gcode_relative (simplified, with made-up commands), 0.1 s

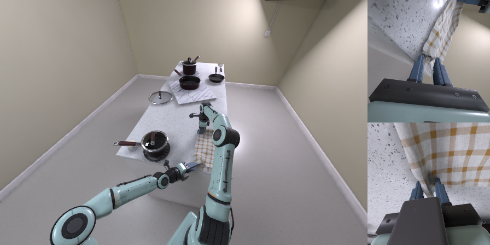R 332 -618 928, 6 1 -100, -60 80 -3, 30. L 197 -351 936, -19 -87 -45, -12 -43 89, 25. Camera 10 -61 1622, 48 -54 -69, -75 -67 0

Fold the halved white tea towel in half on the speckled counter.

T1 G91 G1 X0.7 Y-0.6 Z10.4 A0.0 B0.0 C0.0 S34.6
